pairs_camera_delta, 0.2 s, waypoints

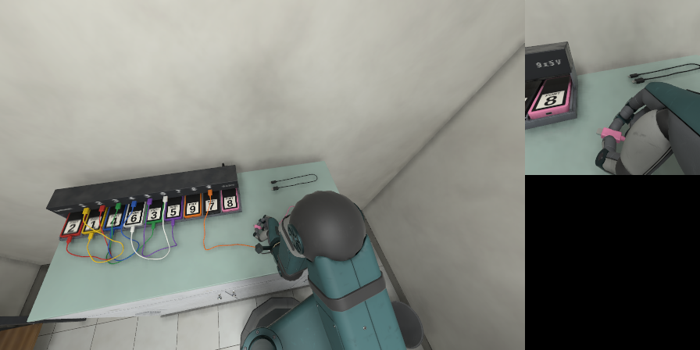R -24 206 773, -67 18 72, 37 -76 53, 1, tips 18 35 106, 18 57 108, 6 44 64. Base. Head 60 55. Camera 784, 0 -57 -82

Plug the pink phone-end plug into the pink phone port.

position x=+0 y=-4 z=-6 grip=-1 thumb thumb_x=+0 thumb_y=+7 thumb_z=-4 index index_x=+2 index_y=-9 index_z=-5 middle middle_x=+0 middle_y=+1 middle_z=-2 | base forward=+0 left=+0 turn_left=+0.0
